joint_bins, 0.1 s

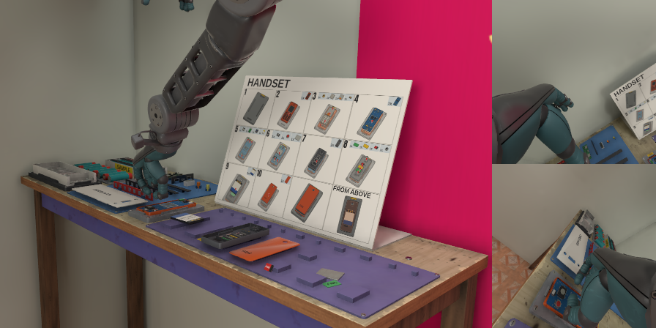R joints 31 60 -98 118 16 -19 -1, 228 -123 32, 19 2 -98, 5 100 3, 9, tips 17 30 106, 18 65 108, 7 43 74, -10 40 65. L joints 102 20 -88 134 68 -101 111, 340 -21 445, 0 0 -100, -100 0 0, 96, tips 15 12 123, 21 -106 124, 4 -106 125, -13 -107 122. Torso joints 561. Base. Camera -343 -997 296, 68 71 -18, 73 -69 2

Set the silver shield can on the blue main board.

136 139 121 132 133 137 120 45 127 122 129 127 134 128 128 128 128 128 128 128 128 127 128 128 128 128 128 255 128 128 128 128 128 128 128 128 128 128 128 128 128 128 128 128
